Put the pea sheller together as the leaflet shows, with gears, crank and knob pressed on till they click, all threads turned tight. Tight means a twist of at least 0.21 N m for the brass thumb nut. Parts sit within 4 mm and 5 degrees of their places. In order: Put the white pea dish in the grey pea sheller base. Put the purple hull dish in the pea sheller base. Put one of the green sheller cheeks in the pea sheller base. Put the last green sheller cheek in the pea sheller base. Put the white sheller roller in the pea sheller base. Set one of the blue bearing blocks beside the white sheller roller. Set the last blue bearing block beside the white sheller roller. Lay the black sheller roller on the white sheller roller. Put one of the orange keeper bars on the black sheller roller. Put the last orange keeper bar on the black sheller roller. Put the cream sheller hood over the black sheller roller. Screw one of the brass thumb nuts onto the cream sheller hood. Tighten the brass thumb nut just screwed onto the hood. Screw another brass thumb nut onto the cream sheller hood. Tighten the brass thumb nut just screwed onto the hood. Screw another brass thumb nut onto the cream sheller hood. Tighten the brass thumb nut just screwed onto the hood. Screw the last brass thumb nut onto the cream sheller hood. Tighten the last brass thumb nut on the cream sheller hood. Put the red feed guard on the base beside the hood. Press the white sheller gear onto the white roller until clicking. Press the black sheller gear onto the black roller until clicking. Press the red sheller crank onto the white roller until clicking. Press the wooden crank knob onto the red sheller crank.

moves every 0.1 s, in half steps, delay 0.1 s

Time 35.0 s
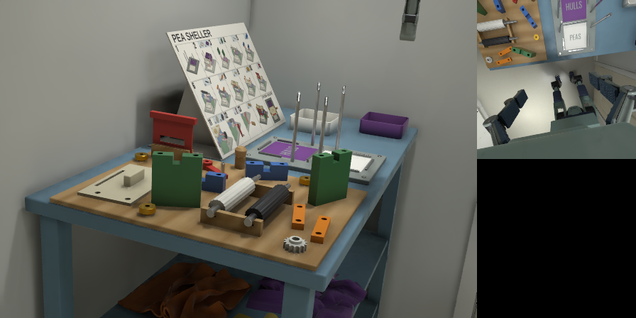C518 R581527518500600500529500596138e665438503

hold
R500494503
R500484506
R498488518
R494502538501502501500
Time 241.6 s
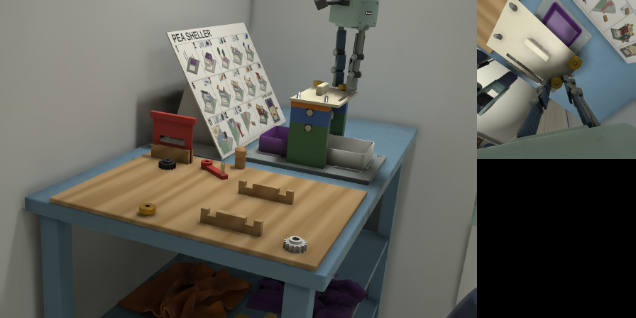C518 R565558575499600500461499592027e602449506

R501500499500570500500
R501500499500570500500
R501500499499570499500
R501500499500570500500
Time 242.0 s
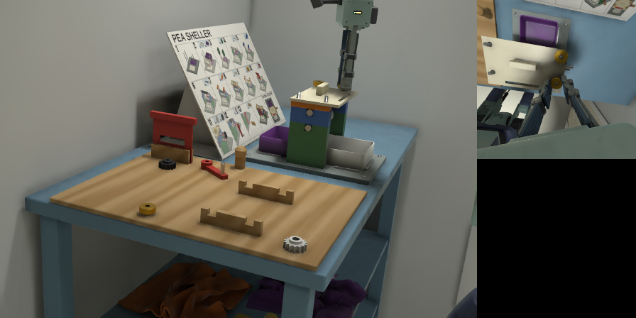C518 R565558575499600500507500600025e600449505

R501500499500570500500
R501500499500570500500
R501500499500570500500
R501500499500570500500
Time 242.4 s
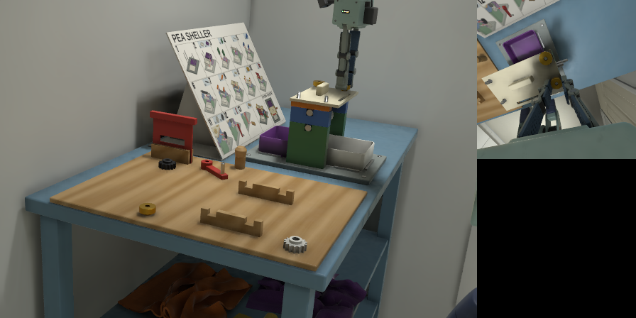C518 R565558576499600500563500578025e597449504

R501500499500570500500
R501500499500572500500
R501500499500570500500
R501500499500570500500
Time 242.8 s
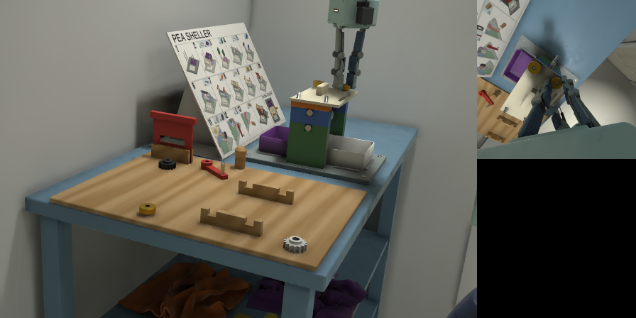C518 R565558576500600500591500541025e594449503

R501500499500570500500
R501500499500570500500
R501500499500570500500
R501498499500570500500
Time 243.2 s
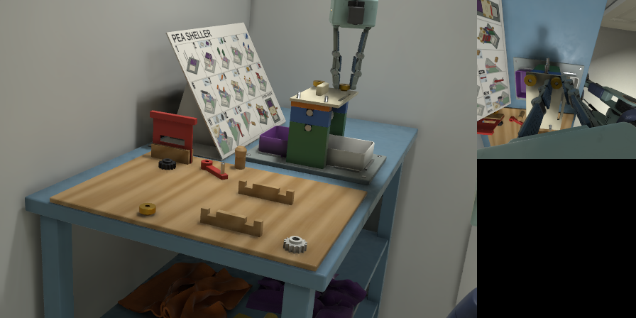C518 R565558576500600500598500482025e591450501

R501498499500570500500
R501498499500570500500
R501498499500570500500
R501498499500570500500
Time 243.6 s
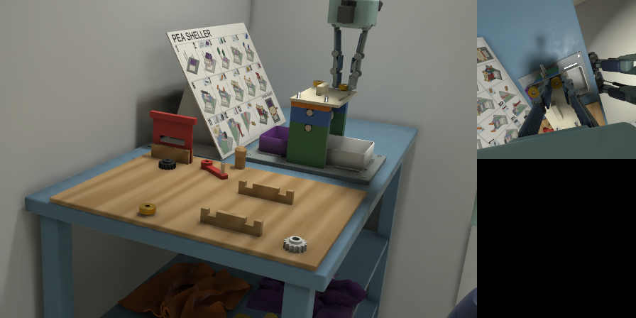C518 R565558576500600500576500435025e588450500

R501498499501570499500
R501498499501572499500
R500498500500570500500
R500498500501570501500
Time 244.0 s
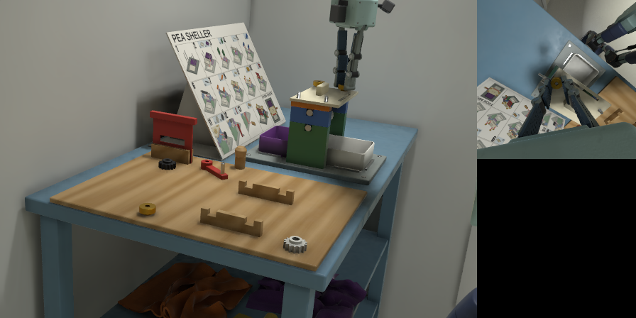C518 R565558576500600499532500405025e585451499

R500498500503570500500
R500498500501570499500
R500498500501572499500
R500498500501570499500
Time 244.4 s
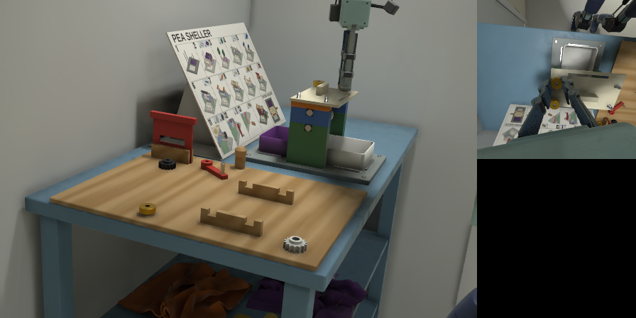C518 R565558575499600500485499401025e582452498

R500498500501570499500
R500500500500474500500
hold
hold
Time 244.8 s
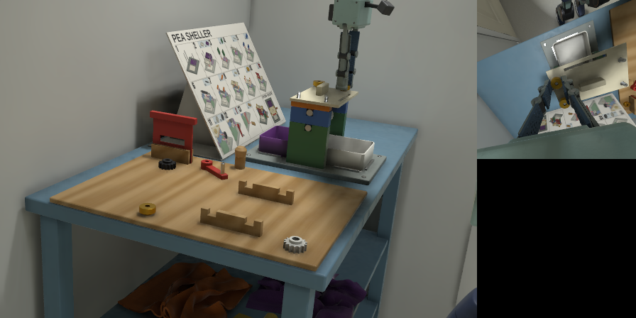C518 R565558576500600500461500408025e580453497

hold
hold
R500500500500510500500
R500500500500522500500
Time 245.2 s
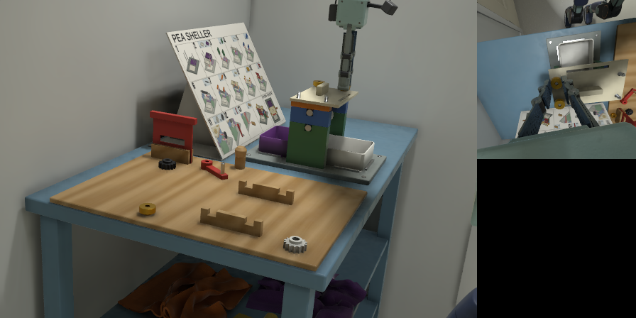C518 R565558575500600500471500404025e581453497

R500500500500526500500
R500500500500524500500
R500500500500520500500
R500500500500514500500
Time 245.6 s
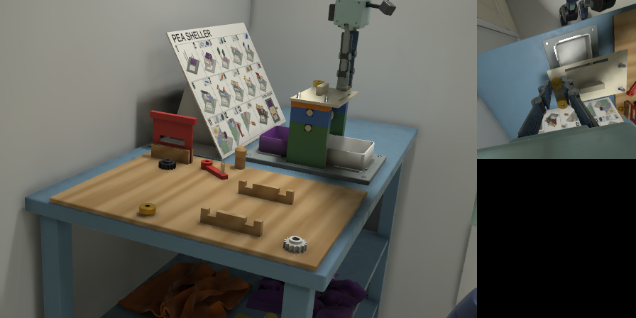C518 R565558575500600500456499410025e580453497

R500500500500508500500
hold
hold
hold
hold
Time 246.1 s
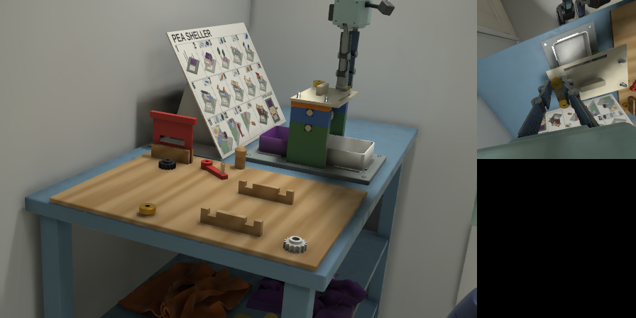C518 R565558576500600499452499413025e579453497

hold
R500502500
hold
hold
R500502500500502500519
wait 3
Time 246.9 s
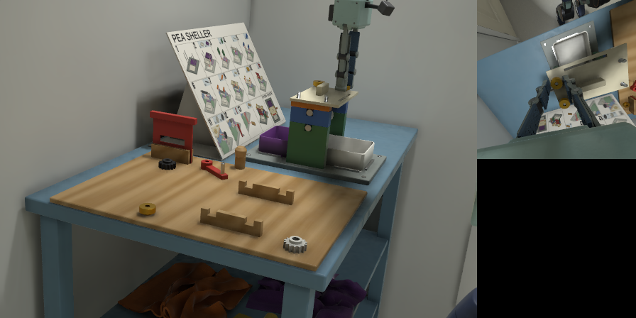C518 R565558576500600499451499413044e579453497

hold
hold
R500492500
R500480500
R497460497500498500500
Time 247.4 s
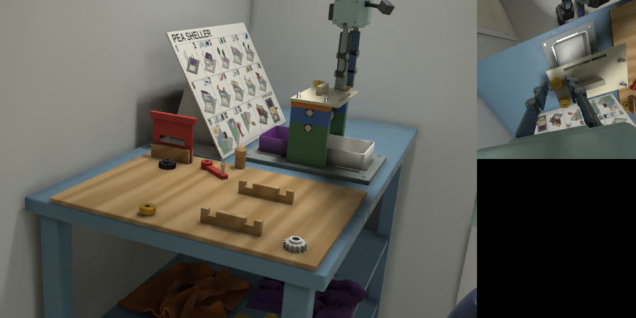C518 R565556576500600499451499413044e580453496

R493436490500494500500
R483430478500484500500
R467442463500472500500
R449470446500460500500
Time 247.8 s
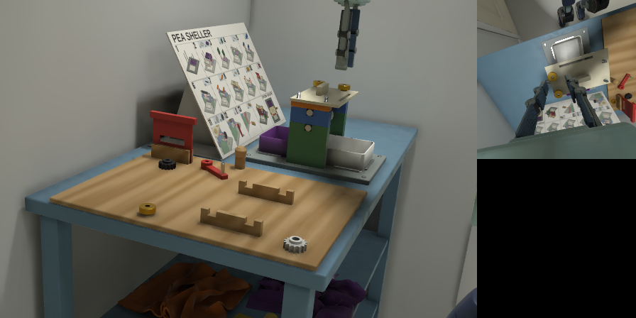C518 R561543571499600500462500408044e584448490

R438502432500448500500
R430520423499442499500
R430526423499442499500
R426530421499440501500
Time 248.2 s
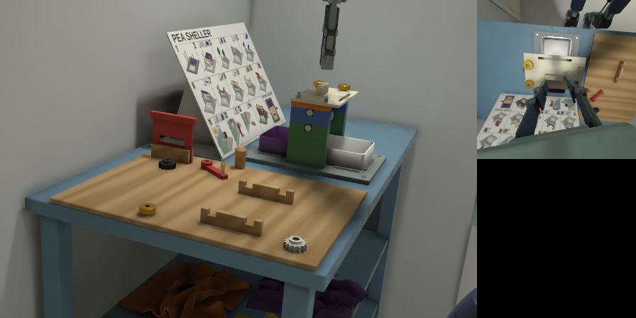C518 R548545557500600500497500400044e586446484

R429530421499440501500
R429528421499440501500
R429528421499440501500
R432528421499442501500
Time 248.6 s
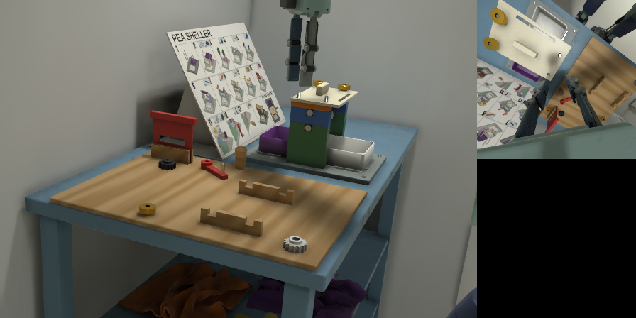C518 R531552537500600500547500412044e584445479

R429530421499442501500
R428530420500440500500
R429528421500442500500
R431528420499440501500
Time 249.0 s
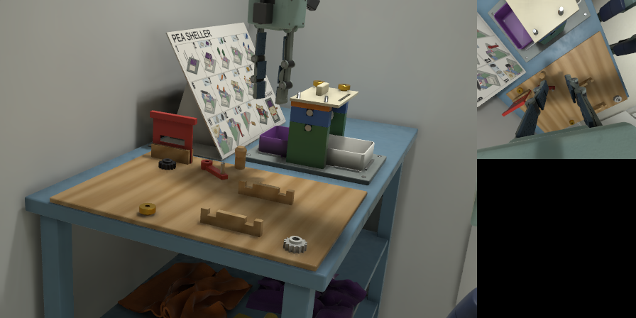C518 R515558520500600500581500441044e578447475

R430528423499440501500
R428528423499440501500
R428530420499442501500
R429530418500440503500
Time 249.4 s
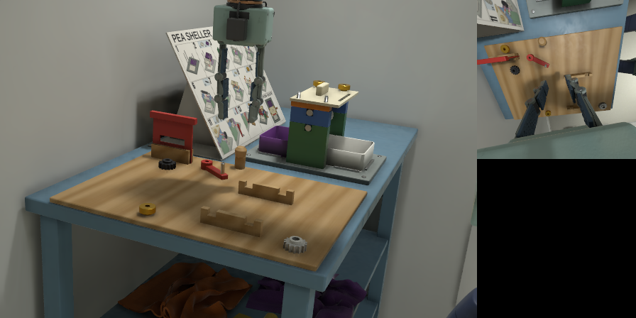C518 R502564505500600499597500477044e573451474

R429528418500440503500
R428528420499440501500
R429530421499440501500
R430530423500442503500
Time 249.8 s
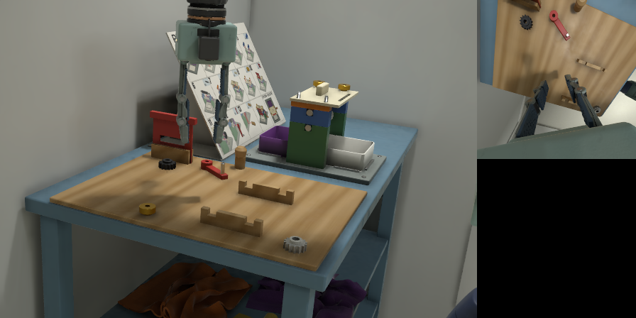C518 R485571485500600499596500528044e560460470

R432528424500444503500
R438530432499448501500
R449538443500456500500
R465542461500470503500
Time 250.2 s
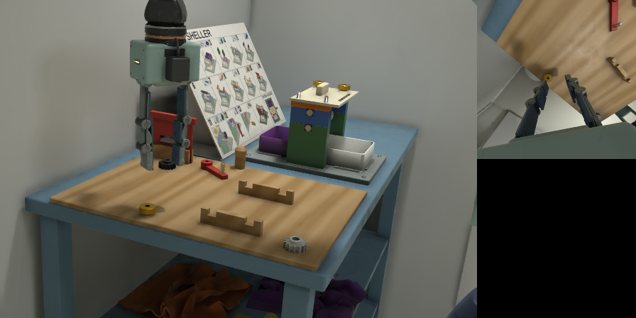C518 R471578470500600499578500563044e550470467

R481544479500484503500
R493538493
R497524497
R500510500
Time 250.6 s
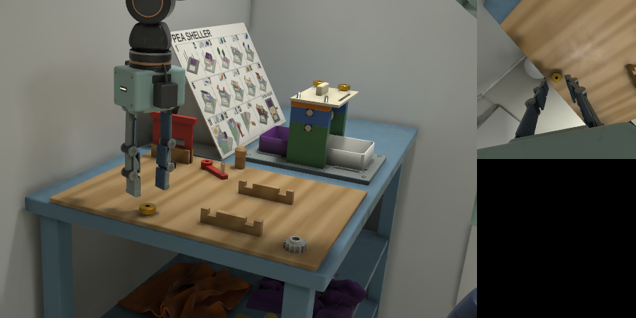C518 R469586467500600499573501568044e546475466

hold
hold
hold
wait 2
R500508500
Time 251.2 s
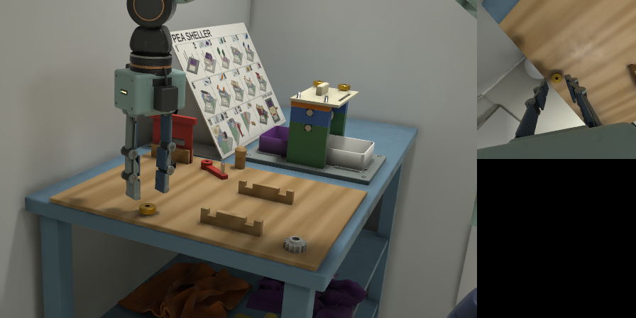C518 R469586467499600499573501568044e546474466

R499518501500498500500
R499530501
R499532501
R500528500
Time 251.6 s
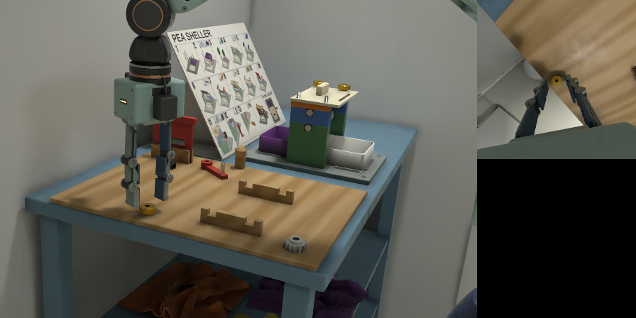C518 R469591467499600499573501569044e544477467

R500518500
hold
R500502500
R500500500500500500460
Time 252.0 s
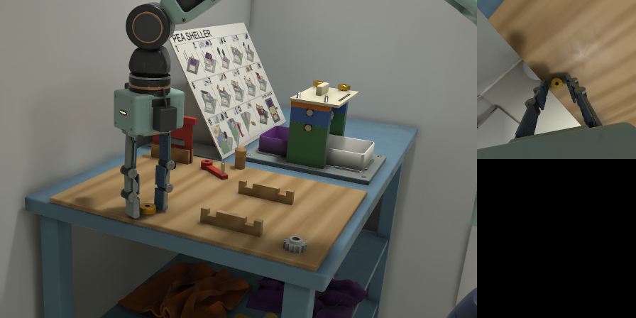C518 R469594467499600499573501569044e544478467

R500500500500500500460
R500500500500500500460
R500500500500500500465
hold
